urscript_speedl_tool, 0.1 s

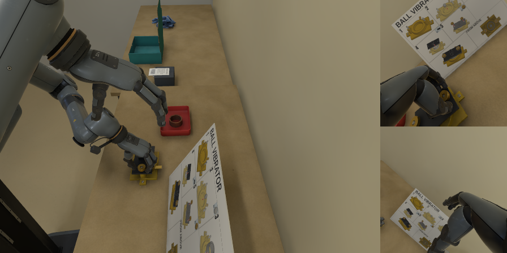R -117 304 372, 0 100 0, 99 0 13, 96, tips 17 -13 122, 29 106 123, 6 107 125, -18 107 121. L -176 712 565, -1 100 -2, -100 0 9, 33, tips 17 -22 123, 26 -71 124, 6 -71 124, -13 -40 67. Base. Camera 778, 0 68 74, 100 1 0

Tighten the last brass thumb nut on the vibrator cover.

speedl(in_tool([0.000, 0.000, 0.000, 0.00, 0.00, 0.00]), a=5) # right
rq_move(0) # right
set_thumb([0.000, 0.000, 0.000]) # right
set_index([0.000, 0.000, 0.000]) # right
set_middle([0.000, 0.000, 0.000]) # right
set_ring([0.000, 0.000, 0.000]) # right
speedl(in_tool([-0.005, 0.001, -0.009, 0.00, 0.03, -1.55]), a=5) # left
rq_move(187) # left
set_thumb([0.000, -0.020, 0.000]) # left
set_index([0.000, 0.020, 0.000]) # left
set_middle([0.000, 0.020, 0.000]) # left
set_ring([0.000, 0.000, 0.000]) # left
set_base([0.000, 0.000, 0.00])
